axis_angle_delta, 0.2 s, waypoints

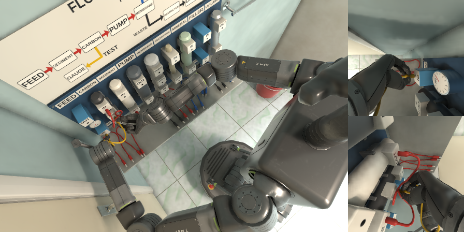R 584 254 220, 80 59 7, -2 14 -99, 4, tips 14 38 124, 24 55 124, 3 59 126, -10 41 61, -21 41 53. L 611 353 147, 55 -58 -60, -3 -74 68, 5, tips 14 -37 124, 25 -54 124, 6 -59 125, -10 -42 59, -22 -40 54. Base. Camera 150 280 972, 31 -23 -92, -78 -61 -11

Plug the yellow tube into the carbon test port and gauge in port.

right position: -0.9 0.9 0.1; rotation: 0.57 0.53 -0.63 26.4; gripper: 1.2; thumb: 0.1 -0.2 0.1; index: -0.1 0.5 0.1; middle: 0.4 0.2 -0.1; ring: 0.0 0.0 0.5; little: 0.1 -0.2 0.6
left position: -1.0 -0.2 -0.3; rotation: -0.67 -0.03 0.74 25.2; gripper: 2.3; thumb: 0.1 0.9 0.1; index: -0.1 -1.2 0.1; middle: 0.0 -0.6 0.0; ring: 0.0 0.1 0.7; little: 0.0 0.1 0.8
base: 0.0 0.0 0.0
